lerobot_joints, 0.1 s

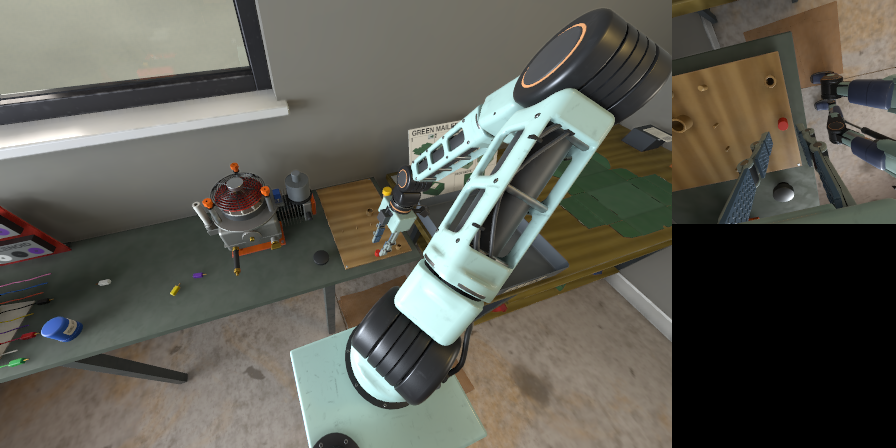R joints 63 43 33 123 -31 28 -99, 355 -175 855, 0 17 -99, -100 -1 0, 43. Torso joints 410. Base. Camera -10 111 1539, 57 -20 -79, -33 -94 0
{"j1.pos": 62.9, "j2.pos": 43.0, "j3.pos": 33.0, "j4.pos": 123.1, "j5.pos": -30.6, "j6.pos": 28.5, "j7.pos": -99.0, "grip.pos": 31, "t1.pos": 410.0, "forward.pos": 0.0, "left.pos": 0.0, "turn_left.pos": 0.0}

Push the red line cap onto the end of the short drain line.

{"j1.pos": 62.3, "j2.pos": 43.7, "j3.pos": 32.3, "j4.pos": 122.9, "j5.pos": -31.0, "j6.pos": 27.9, "j7.pos": -98.6, "grip.pos": 31, "t1.pos": 409.9, "forward.pos": 0.2, "left.pos": 0.0, "turn_left.pos": 0.0}
